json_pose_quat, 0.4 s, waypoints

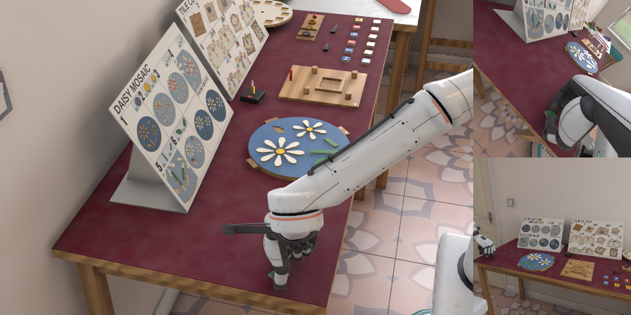R 498 199 2, -3 12 -99, 27 -95 -13, 4, tips 25 46 155, 26 81 157, 9 62 105, -14 57 94, -30 55 84. Base. Camera 289 1040 969, 26 -75 -61, -95 -31 -3
{"arm": {"position": [0.498, 0.199, 0.002], "rotation": [0.062, -0.988, -0.140, 0.008], "gripper": 0.004, "thumb": [0.025, 0.046, 0.155], "index": [0.026, 0.081, 0.157], "middle": [0.009, 0.062, 0.105], "ring": [-0.014, 0.057, 0.094], "little": [-0.030, 0.055, 0.084]}, "base": [0.000, 0.000, 0.000]}

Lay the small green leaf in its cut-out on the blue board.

{"arm": {"position": [0.498, 0.197, 0.017], "rotation": [0.063, -0.988, -0.144, 0.008], "gripper": 0.000, "thumb": [0.024, 0.050, 0.154], "index": [0.026, 0.077, 0.155], "middle": [0.009, 0.062, 0.099], "ring": [-0.014, 0.057, 0.088], "little": [-0.029, 0.057, 0.080]}}
